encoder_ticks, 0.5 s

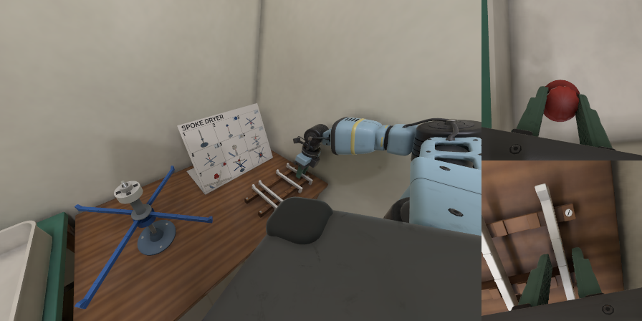R joints 114 102 -106 92 -90 66 1, 321 -667 793, 6 -1 -100, -20 -98 0, 26. L joints 123 74 -93 101 -89 66 0, 554 417 935, 37 -18 -91, -45 -89 -1, 34. Torso joints 382. Base. Head -50 38. Camera 179 -66 1297, 51 -60 -61, -76 -65 0
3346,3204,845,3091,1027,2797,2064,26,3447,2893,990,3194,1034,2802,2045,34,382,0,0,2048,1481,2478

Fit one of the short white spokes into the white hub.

3347,3206,840,3090,1032,2790,2059,0,3448,2894,990,3195,1034,2802,2046,22,382,0,0,2048,1482,2478
